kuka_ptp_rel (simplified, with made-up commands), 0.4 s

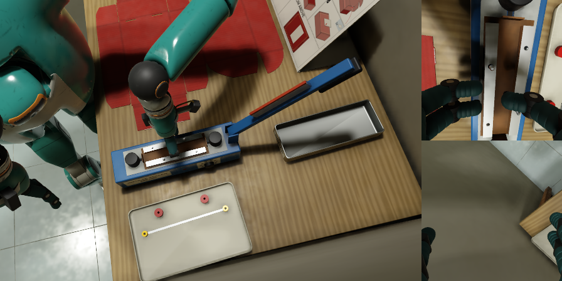R joints 121 41 -83 110 101 -107 -18, 391 -91 285, 20 -43 -88, -27 84 -48, 126, tips 0 -75 146, 12 74 147, -12 74 147. L joints 63 76 -58 135 -105 81 52, 349 227 96, 13 -5 -99, 92 -36 13, 18, tips 0 18 129, 12 -17 131, -12 -17 131. Torso joints 474. Base. Camera 643 172 829, -30 17 -94, 58 81 -5

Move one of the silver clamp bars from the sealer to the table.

L: PTP_REL {A1 -1.99, A2 -1.10, A3 -1.29, A4 -0.75, A5 -3.14, A6 -1.13, A7 -0.03}
L: GRIP(18.1)
